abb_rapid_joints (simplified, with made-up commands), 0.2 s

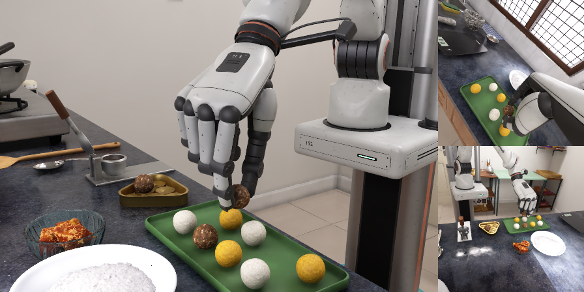R joints -17 23 98 -13 24 5, 716 213 81, 2 2 -100, 98 20 2, 14, tips 21 42 177, 22 91 179, 9 62 95, -14 59 84, -31 58 76. Torso joints 459. Camera 1132 618 309, -66 -70 -28, -73 69 0
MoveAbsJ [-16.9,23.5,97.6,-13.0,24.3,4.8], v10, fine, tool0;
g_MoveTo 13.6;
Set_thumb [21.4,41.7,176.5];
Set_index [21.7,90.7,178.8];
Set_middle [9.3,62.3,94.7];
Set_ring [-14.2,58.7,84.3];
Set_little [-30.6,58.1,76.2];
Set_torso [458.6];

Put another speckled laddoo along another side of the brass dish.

MoveAbsJ [-13.7,21.4,100.8,-30.4,26.4,27.9], v400, fine, tool0;
g_MoveTo 0.0;
Set_thumb [21.9,47.8,175.5];
Set_index [22.4,84.7,177.5];
Set_middle [9.1,62.2,95.2];
Set_ring [-14.8,59.7,83.6];
Set_little [-30.0,57.9,76.7];
